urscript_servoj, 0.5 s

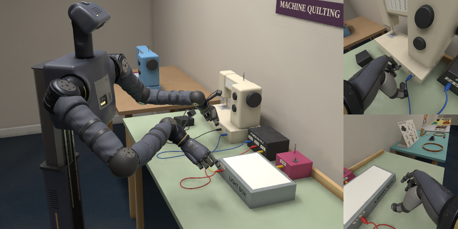R joints 60 25 -84 110 11 -88 138, 559 -11 161, 42 46 -79, 74 -67 0, 48, tips 15 4 124, 15 89 125, 6 43 74, -10 40 66, -21 39 59. L joints 5 49 -8 104 7 -91 121, 500 518 105, 47 5 -88, 16 -99 4, 25, tips 16 -19 106, 16 -75 108, 6 -43 74, -10 -41 65, -22 -39 59. Torso joints 794. Base. Camera 788 -1372 894, -26 90 -36, 96 27 -1
servoj([1.0490, 0.4300, -1.4723, 1.9129, 0.1951, -1.5386, 2.4149]) # right
rq_move(128) # right
set_thumb([0.015, 0.004, 0.124]) # right
set_index([0.015, 0.089, 0.125]) # right
set_middle([0.006, 0.043, 0.074]) # right
set_ring([-0.010, 0.040, 0.066]) # right
set_little([-0.021, 0.039, 0.059]) # right
servoj([0.0941, 0.8542, -0.1322, 1.8146, 0.1206, -1.5806, 2.1191]) # left
rq_move(188) # left
set_thumb([0.016, -0.019, 0.106]) # left
set_index([0.016, -0.075, 0.108]) # left
set_middle([0.006, -0.043, 0.074]) # left
set_ring([-0.010, -0.041, 0.065]) # left
set_little([-0.022, -0.039, 0.059]) # left
set_torso([0.794])
set_base([0.000, 0.000, 0.0000])

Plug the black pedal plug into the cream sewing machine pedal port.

set_middle([0.006, 0.043, 0.073]) # right
servoj([0.0460, 0.8883, -0.2167, 2.0912, 0.1941, -1.4055, 1.9542]) # left
set_index([0.016, -0.075, 0.107]) # left
set_ring([-0.010, -0.040, 0.066]) # left
set_little([-0.021, -0.039, 0.059]) # left
set_base([0.000, 0.000, -0.0005])
